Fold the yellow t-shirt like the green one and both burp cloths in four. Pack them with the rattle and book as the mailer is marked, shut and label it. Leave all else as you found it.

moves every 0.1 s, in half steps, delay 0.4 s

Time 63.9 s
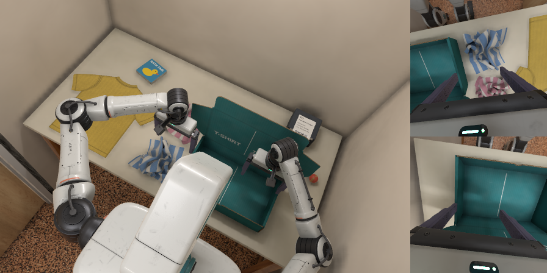C561 R582770351500600500412500548128e606732286 L503766385500600500412500548128e430707372

hold
R500494500 L500494500
R500480500e500482500 L500480500e500482500
R500464500e500464500 L500464500e500464500
R500454500e500456500 L500454500e500456500
R500452500e500456503 L500454500e500456500
R500458500e499460502 L500460500e500460500
R500468500e500464497 L500466500e500464500
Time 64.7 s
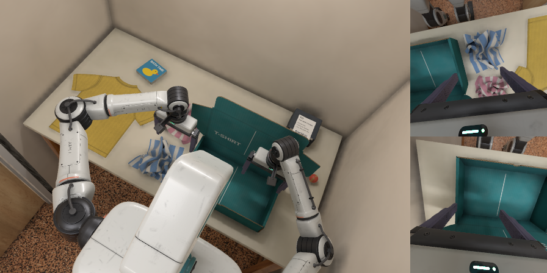C561 R582766351500600500412500548128e606730287 L504763385500600500412500548128e430706372

R500480500e501472496 L500478500e500472500
hold
hold
hold
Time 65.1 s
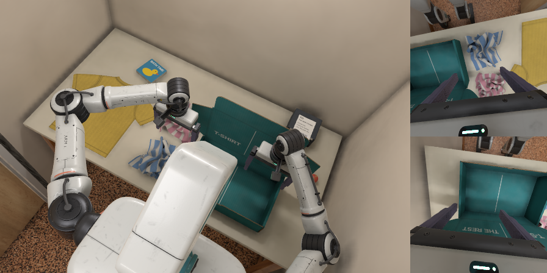C561 R582756351500600500412500548128e606721287 L503753385500600500412500548128e430696372

hold
hold
B497500500
B485500500
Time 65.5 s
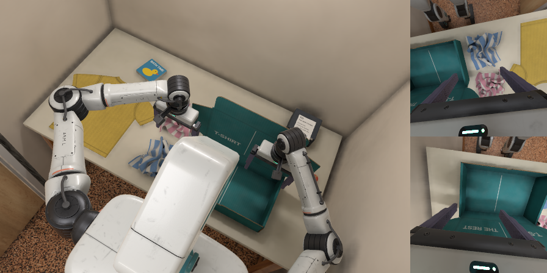C561 R582755351500600500412500548128e606717286 L503751385500600500412500548128e430693372

B469500500
B457500500
B452500500
B455500500
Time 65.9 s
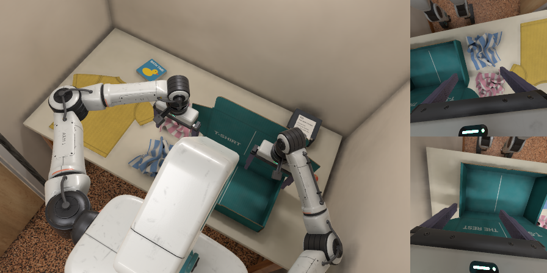C561 R581755349500600500412500548128e605717284 L503752383500600500412500548128e429693369

B465500500
B481500500
B495500503
B502500511
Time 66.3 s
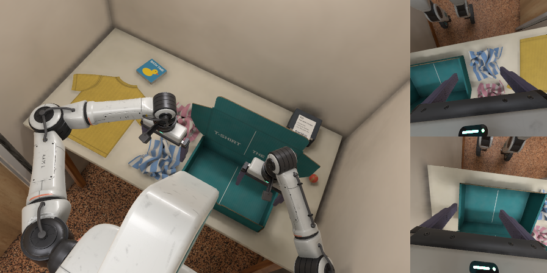C561 R572755333500600500412500548128e598717271 L494751367500600500412500548128e422693356

B502500523
R496498499 B501500535
L497498498 B500500545
R499500502 L497500500 B499500554
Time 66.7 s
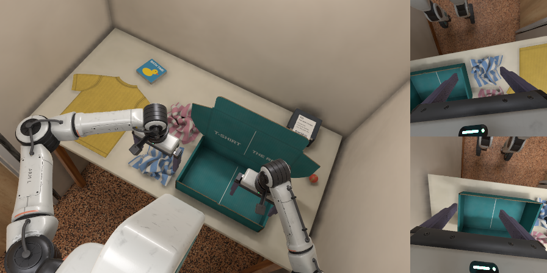C561 R568755327500600500412500547128e593717262 L489751361500600500412500547128e416693347

B499500562
B500500569
R497498500 L498500499 B500500573
R499500502 B500500575
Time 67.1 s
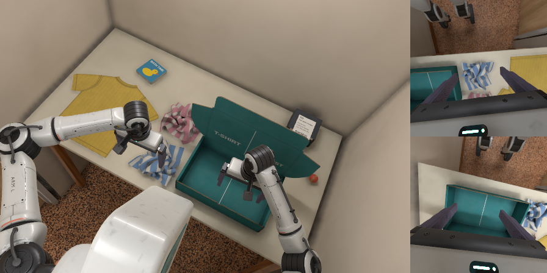C561 R556755338500600500407500537128e590717274 L474751361500600500407500537128e405693341

B500500575
B500500573
B500500569
B500500563
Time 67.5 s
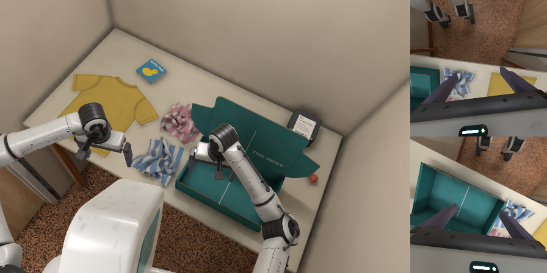C561 R528755353500600500401500513128e574717302 L442751356500600500401500513128e379693316

B500500556
B500500547
L502500501 B500500537
R503500500 B500500526
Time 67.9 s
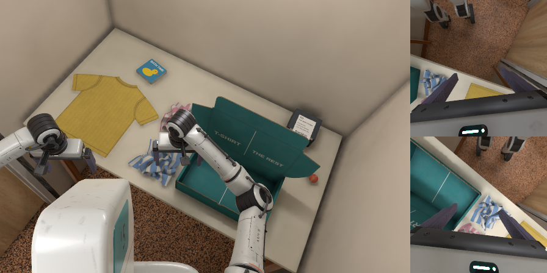C561 R501755360500600500400500491128e557717320 L417751344500600500400500491128e363693292

L502500501 B500500515
R503500500 L502500501
L502500501
hold
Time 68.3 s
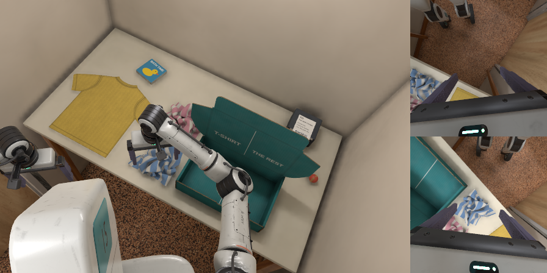C561 R486755361500600500402500480128e548717328 L405751336500600500402500480128e358693280

hold
R500500500
hold
hold
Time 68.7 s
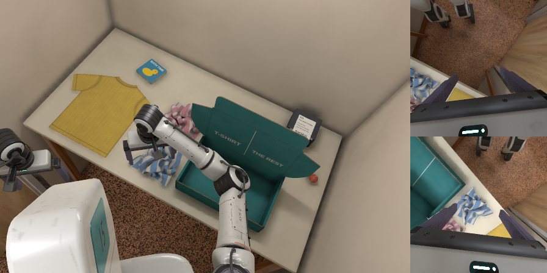C561 R485755361500600500402500478128e546717329 L403751335500600500402500478128e357693277

hold
L508502499500498497500
L524506498499496492500
L541508498497494488500e505504506
L560510497496490482500e507498510
L578512493494486478500e509504512
L593510489490484473500e514504518
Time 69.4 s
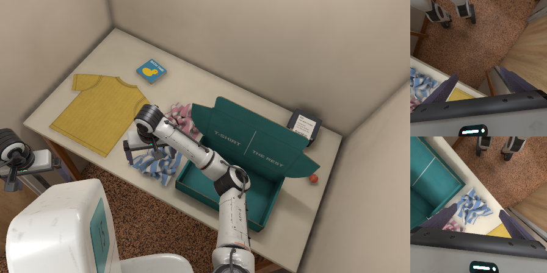C561 R485755361500600500402500478128e546717329 L405752335502600500403502477128e357693277

L609506483487480468500e516502519
L623500479482474464500e515510516
L635494472477468461500e517514517
L644486470469462457500e522510521
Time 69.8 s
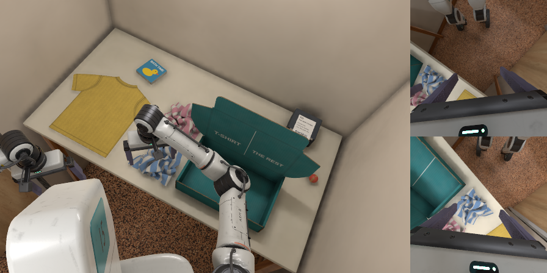C561 R485755362500600500402500478128e546717329 L422754333519598495407517467128e360694280

L650474469460458456500e523512522
L653462468450454456500e527512525
L650454469439450458500e533512529
L645444478430446461500e533512527
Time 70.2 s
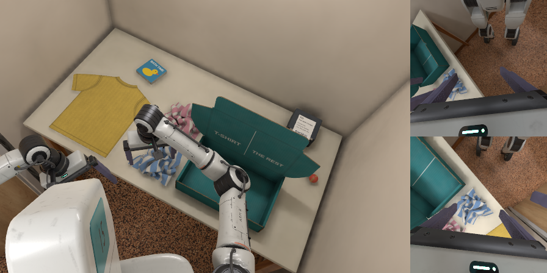C561 R485755361500600500402500478128e546717329 L452753328549586487426533441128e364696285

L638440488421444462500e535516526
L628442498412442468500e537518524
L618450512401438472500e542524524
L607464527393438476500e545524523
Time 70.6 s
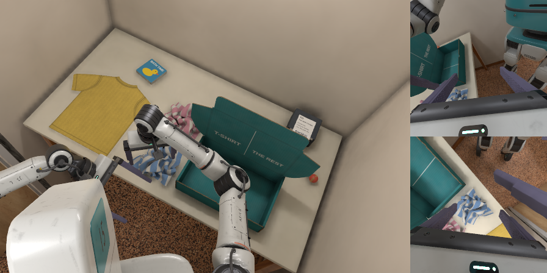C561 R485755362500600500402500478128e546717329 L485743321579558479464515408128e371698292

L592488538389438483500e543518522
L577514547382436488500e545518520
L563544549379434493500
L548574543380432498500
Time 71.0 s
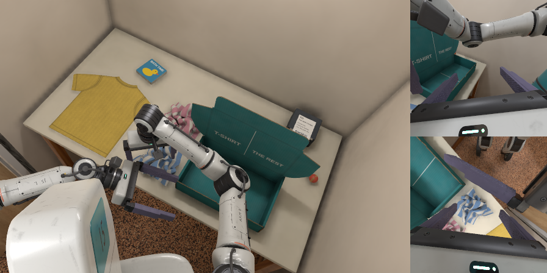C561 R485755361500600500402500478128e546717329 L512732324596526489505448415128e381701297

L532598534383432503500
L515608523391430507500
L500602517401430509500e547514510
L487586511411430509500e543508509
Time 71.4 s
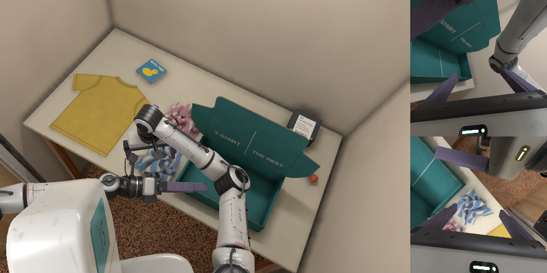C561 R485755361500600500402500478128e546717329 L525739332597522513524404485128e389704301

L480564507424430509500e540510507
L476544499436434510500e536510504
L473532490441438509500e535508503
L468528479446442510500
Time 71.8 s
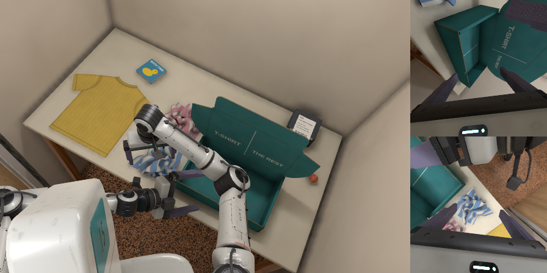C561 R485755362500600500402500478128e546717329 L527763338579550536507435576128e402709304

L462524467451446513500
L460520456454448516500
L462516447457452515500
L460510443460458518500
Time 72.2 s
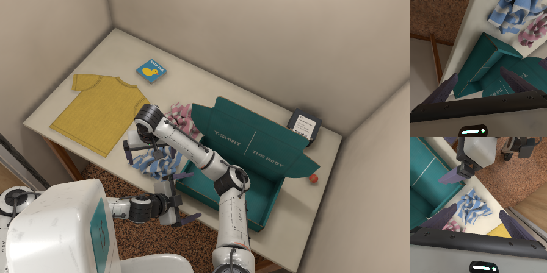C561 R485755361500600500402500478128e546717329 L521771335556573539467476591128e409711305

L459504440463464520500e526508499
L459498440469468519500e522512497
L463494443473472520500
L464492448476476519500
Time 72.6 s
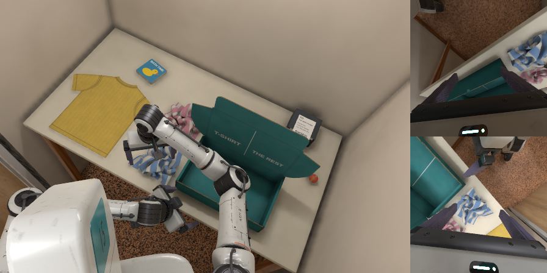C561 R485755361500600500402500478128e546717329 L512775324533590528437499577128e415713305

L467490453480480517500
L470488460483484517500e514506498
L475488467487488515500e515508496
L480490473489490512500e511504498
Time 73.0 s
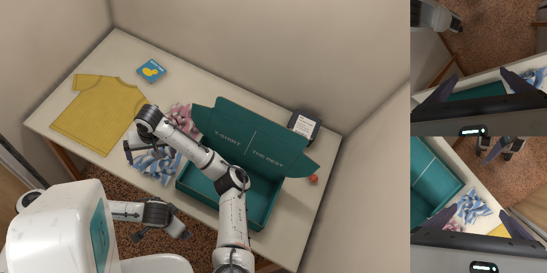C561 R485755361500600500402500478128e546717329 L504774311515598512421504561128e419714305

L484490478491492508500e508502499
L488494486495494506500
L495498494
L498500499499500502500
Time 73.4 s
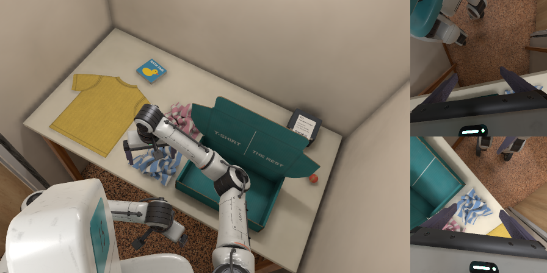C561 R485755361500600500402500478128e546717329 L498771303503600502414502551128e422715304

L500500500
hold
hold
B500500501
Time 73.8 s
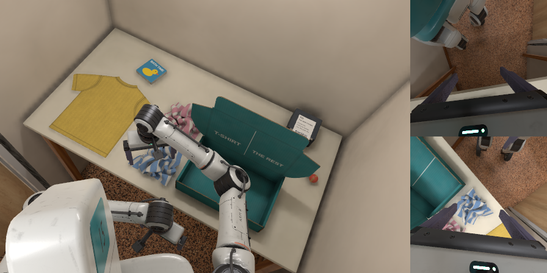C561 R485755361500600500402500478128e546717329 L497770301500600500413500549128e422716304

B501500508
B504500520
R497500500 B506500533
L497500500 B508500546
R497500500 B510501556
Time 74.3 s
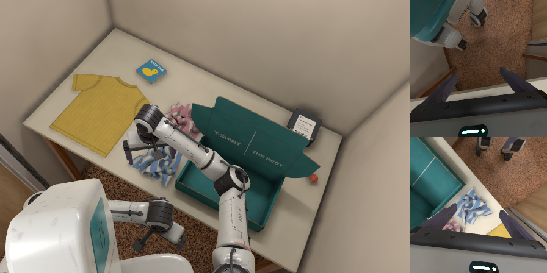C561 R484755362500600500403500477128e545717330 L496770301500600500413500548128e422715304

B511501563
L499500502 B512501569
B512501572
R498500499 B512501572
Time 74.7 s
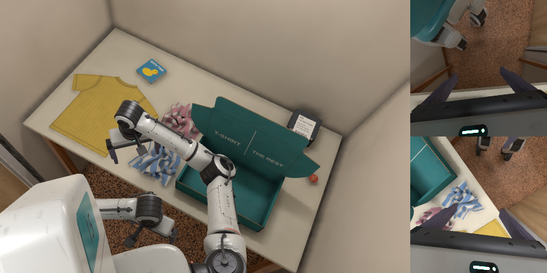C561 R465755364500600500406500465128e530717341 L486770306500600500407500536128e412715298

L498500499 B512500570
B511500565
R502500501 B510501558
B509501549
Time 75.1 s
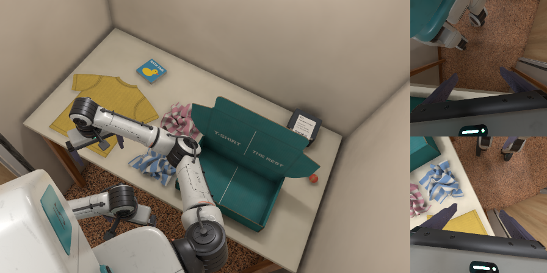C561 R438755363500600500415500447128e510717351 L470770310500600500402500518128e401715290

B507500538
R502500501 L502500501 B504500525
B502500511
R504498501 L503500500 B506500502
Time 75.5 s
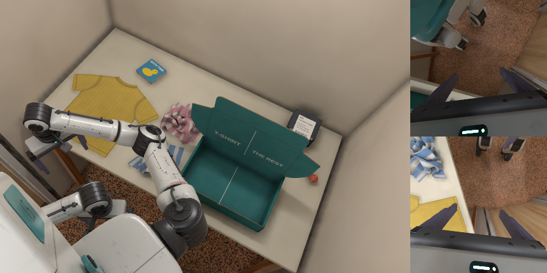C561 R410755356500600500428500431128e479717360 L452770311500600500400500497128e387715275

B517500499
B532500499
B545500500
R496504502 B554500500
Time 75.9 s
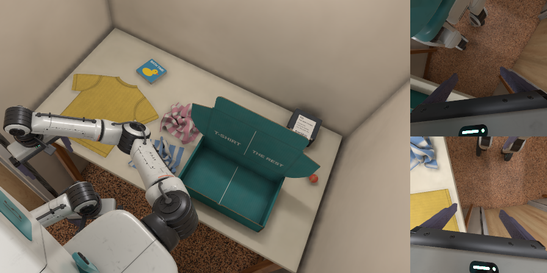C561 R404754354500600500431500427128e472717362 L448770311500600500400500492128e384715272

B556500500
B553500500
B546500500
B535500500
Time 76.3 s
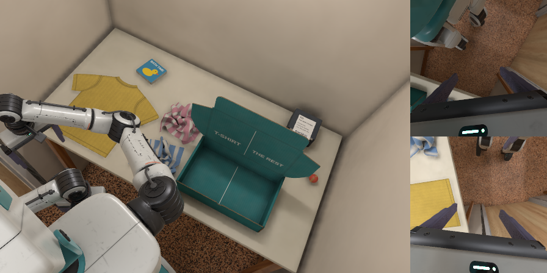C561 R393755365500600500431500427128e464717370 L437770321500600500400500492128e376715280

B520500500
B507500498
B505500489
B512500476
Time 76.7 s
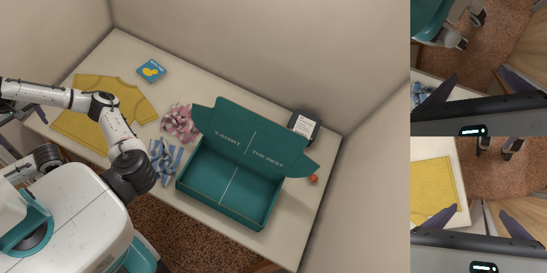C561 R375755382500600500431500427128e444717389 L419770338500600500400500492128e356715299

R499502504 B522499463
L499502504 B531499452
R502502504 B537498442
B541498434
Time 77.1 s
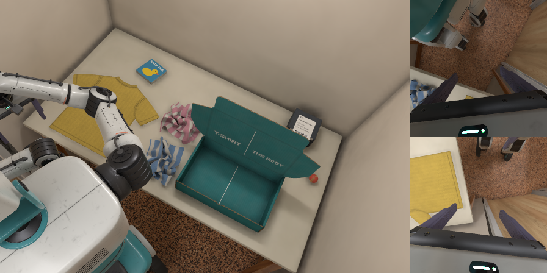C561 R377754386500600500429500430128e445717392 L419770341500600500400500496128e354716305

B543497429
B544497428
B543497429
B541497432
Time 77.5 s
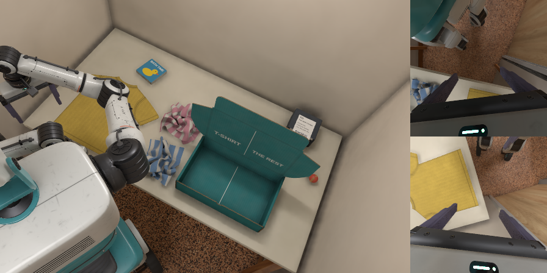C561 R387755409500600500418500443128e456717401 L421770357500600500401500513128e351715332

B537498439
B532498448
B526499458
B518499470
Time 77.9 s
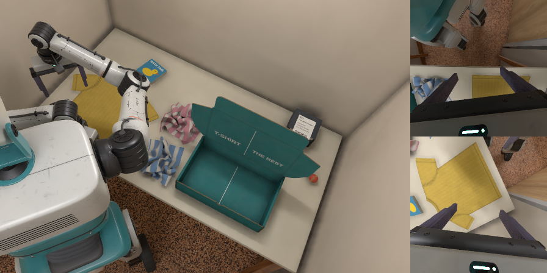C561 R403755430500600500408500461128e467717408 L426770373500600500405500532128e352715358

R498498499 B509500483
R497498498 L498498499
hold
hold
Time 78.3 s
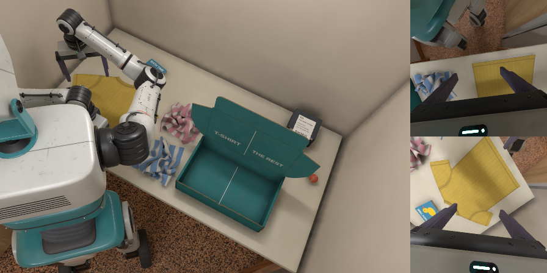C561 R420755446500600500403500476128e481717414 L433770385500600500412500547128e359715386

hold
hold
hold
R514500495500508500495e517494500 L500500500500500500496
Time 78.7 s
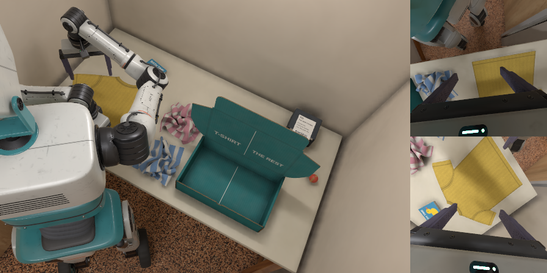C561 R420755445500600500403500477128e482717414 L433770385500600500412500548128e359715387

R527502490500516500486e537488500 L501500498500500500487e499488504
R542504486500522500500e555484496 L504502498e501486506
R553506482500530500476e568482493 L503502500500498500483
R557510480500534500500e571480488 L503504500
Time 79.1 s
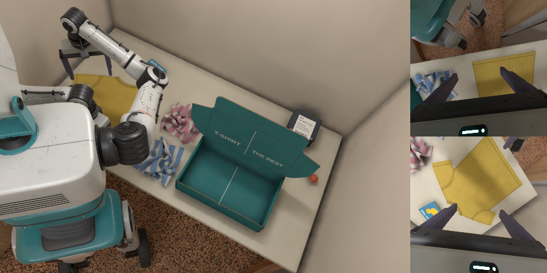C561 R421755445500600500402500479128e483717414 L433770385500600500412500548128e359715387

R554514480499532502485e571476485 L503506500500500500491
R551516481497532500500e566472484 L503506500500500500500
R553520482498534499491e561474481 L501508498500498500491
R553522482500534500500e556488474 L501510498
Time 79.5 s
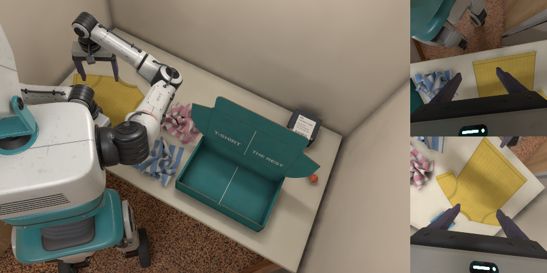C561 R432756442500600501400500501104e497713413 L434771385500600500412500547105e359714388

R550524482499532502490e551502471 L501512498500500500491
R549528481497532500500 L503512500500500500500
R547530483498534499490 L503512500500498500491
R547530483500534500500 L501514498
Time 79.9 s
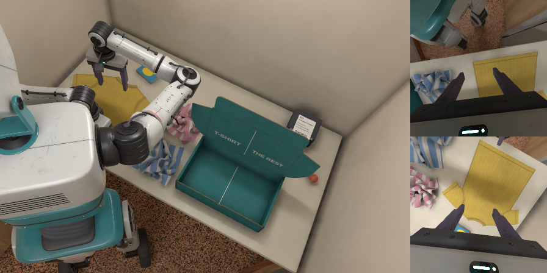C561 R444761437500600501404500526085e512708408 L434772385500600500411500546087e360715387

R543530485500530500500 L501514498
R527518490500518500500 L500510500
hold
hold
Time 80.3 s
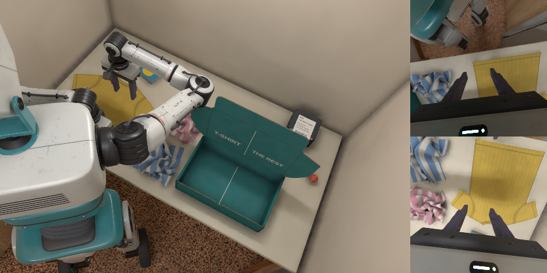C561 R453766434500600500412500547065e519709403 L435775385500600500411500546069e360716387

hold
R499502502
R499502504 L499500504 B498500500
R497500508 L498500509 B495500500
R496498512 L496498512 B493500500
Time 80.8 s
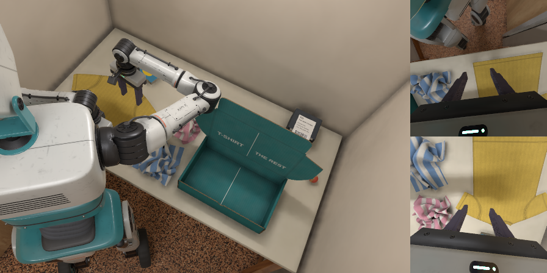C561 R458769432500600500418500557065e525710398 L435777385500600500411500546069e360717387

R497498515 L497498515 B492500500
R496500519 L496500519 B491500500
R496500522 L496500522 B489500500
R495500524 L495500524 B487500500
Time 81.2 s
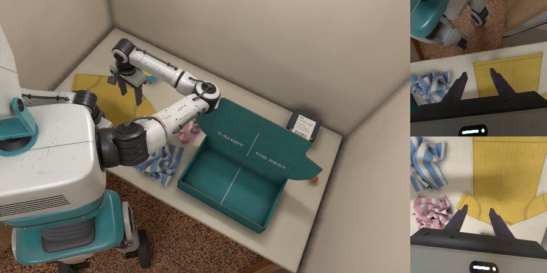C561 R458770432500600500418500557065e524710397 L435776385500600500411500546069e360717385

R494500525 L493500527 B486500500
R493500527 L491500528 B486500500
R491500528 L493500530 B485500500
R493500530 L494500528 B485500500
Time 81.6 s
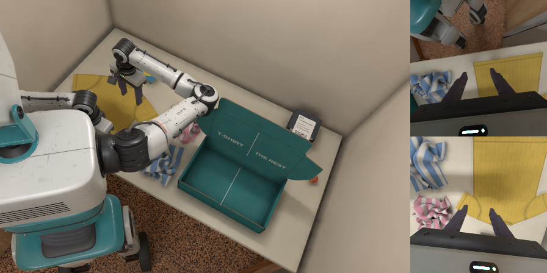C561 R458770432500600500418500557065e523710394 L435777385500600500411500546069e360716381

R493500530 L494500528 B485500500
R493500530 L493500530 B485500500
R493500527 L491500528 B485500501
R494500525 L494500525 B486500501
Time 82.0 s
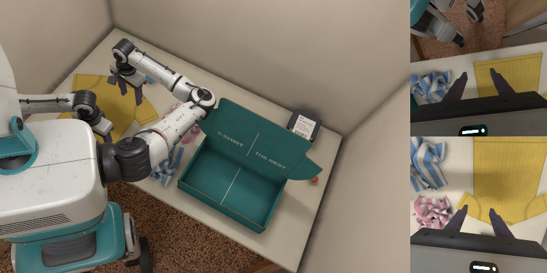C561 R458770432500600500418500557065e520711391 L435776385500600500411500546069e360715375

R494500525 L495500524 B487500500
R495500524 L496500522 B489500499
R496500519 L496500519 B490500500
R497500515 L497500515 B492500500
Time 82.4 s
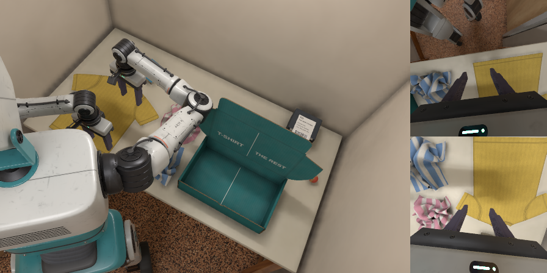C561 R458770432500600500418500557065e518711387 L434777384500600500411500546069e361714368

R497500510 L497500510 B494500500
R498500509 L497500508 B496500500
R498500506 L498500506
hold
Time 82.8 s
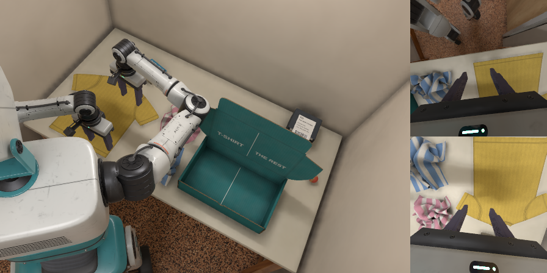C561 R458770432500600500418500557065e516711385 L435777384500600500411500546069e362713365

hold
hold
hold
R506510495500506500496 L500506500500500500495
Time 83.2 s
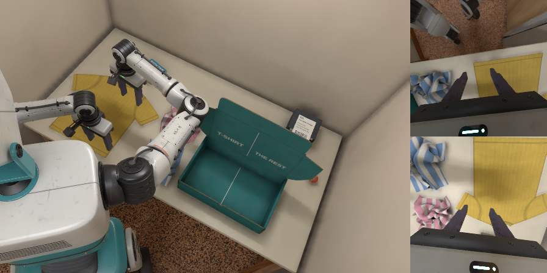C561 R458770432500600500418500557065e515711384 L435776384500600500411500546069e362713363

R514520491500514500486 L500512500500500500485
R521530488500520500500 L500520500
R526538485500526500480 L500526500500500500482
R529544481500530500500 L500528500
R529544481500530500491 L500526500500498500490
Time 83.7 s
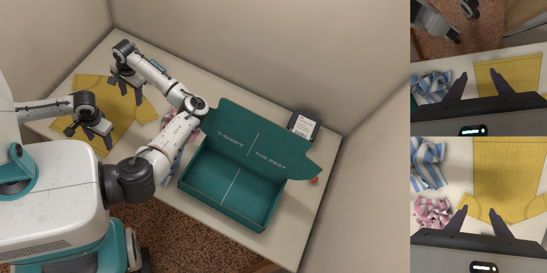C561 R459771431500600500420500560065e517712382 L435777385500600500411500546069e363713363

R529542481500528500500 L500526500
R529540481500528500495 L500526500500500500495
R523534485500522500500 L500522500
R516524489500516500500 L500516500
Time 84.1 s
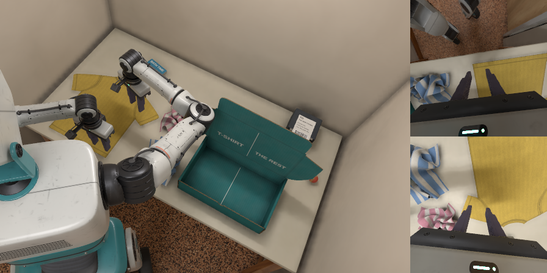C561 R464778428500600500431500573042e521714379 L435782384500600500411500546043e363716362

R506512495
R503502500500502500500
hold
hold
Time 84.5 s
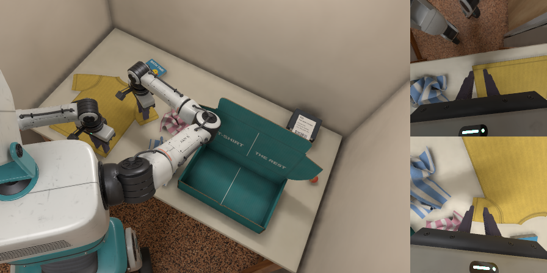C561 R470787424500600500448500585028e526717374 L435788384500600500411500545028e363718361

R499506502 L500506500
R499514502 L499514502
R499520502 L499520502
R499524502 L499524502
